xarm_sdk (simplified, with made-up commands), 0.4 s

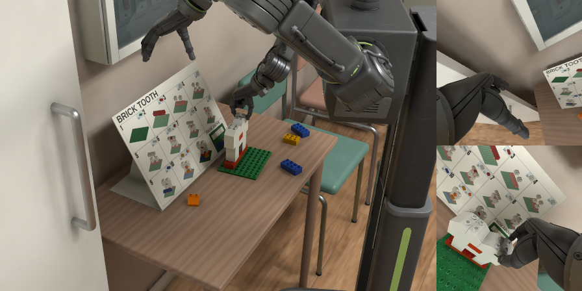R 326 -343 142, 0 0 -100, 95 -32 0, 17, tips 12 18 105, 12 59 105, 5 36 56, -8 35 50, -18 34 46. L 472 53 518, 0 0 -100, -100 0 0, 81, tips 13 10 103, 18 -89 104, 3 -90 105, -11 -90 102, -24 -88 86. Base. Camera 258 1225 1058, 7 -83 -55, -100 -9 0
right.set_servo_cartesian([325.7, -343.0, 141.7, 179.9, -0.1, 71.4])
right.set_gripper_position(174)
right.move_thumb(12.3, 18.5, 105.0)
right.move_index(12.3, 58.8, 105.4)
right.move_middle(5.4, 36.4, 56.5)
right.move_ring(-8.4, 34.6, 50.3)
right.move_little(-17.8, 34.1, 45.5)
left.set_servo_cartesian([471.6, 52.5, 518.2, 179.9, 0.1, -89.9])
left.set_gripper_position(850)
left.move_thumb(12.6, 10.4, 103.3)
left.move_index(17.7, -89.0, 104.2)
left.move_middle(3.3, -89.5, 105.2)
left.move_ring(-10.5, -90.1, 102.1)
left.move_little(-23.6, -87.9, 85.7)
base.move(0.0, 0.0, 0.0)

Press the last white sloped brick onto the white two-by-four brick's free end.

right.set_servo_cartesian([325.5, -343.0, 137.5, 179.9, -0.1, 71.4])
right.set_gripper_position(21)
right.move_thumb(12.9, 24.5, 104.2)
right.move_index(13.7, 53.0, 104.4)
right.move_middle(5.4, 36.5, 57.2)
right.move_ring(-8.5, 34.7, 50.1)
right.move_little(-17.4, 34.1, 45.5)
left.set_servo_cartesian([471.8, 52.5, 518.2, 179.9, 0.1, -89.9])
base.move(0.0, 0.1, 0.0)
